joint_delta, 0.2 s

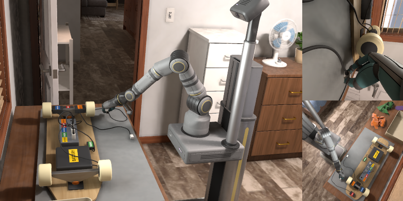R joints -19 28 -44 122 25 -14 -55, 484 -240 44, 1 -70 -72, 100 0 1, 3, tips 12 27 104, 18 48 106, 6 37 54. Torso joints 461. Base. Camera 768 1495 842, -27 -88 -38, -96 26 8

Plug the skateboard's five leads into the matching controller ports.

R585377564464447623517497t503518493i498483492m500501499 B500500500
